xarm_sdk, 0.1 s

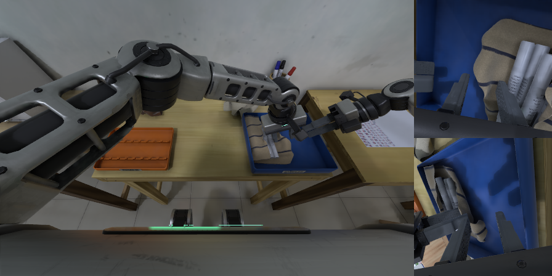R 397 -356 60, 1 67 -74, 0 -74 -67, 38. L 387 -271 40, 0 -44 -90, 0 90 -44, 40. Base. Head 0 56. Camera 111 0 444, 56 0 -83, 0 -100 0
right.set_servo_cartesian([397.2, -356.0, 59.5, -137.9, -0.2, -0.3])
right.set_gripper_position(290)
left.set_servo_cartesian([386.9, -271.0, 39.8, -153.7, 0.0, -179.9])
left.set_gripper_position(309)
base.move(0.0, 0.0, 0.0)
head.move(-0.1, 56.1)

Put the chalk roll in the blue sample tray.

right.set_servo_cartesian([397.2, -355.9, 59.4, -137.9, -0.2, -0.3])
left.set_servo_cartesian([386.9, -271.2, 39.8, -153.7, 0.0, -180.0])
left.set_gripper_position(0)
head.move(-0.2, 56.0)
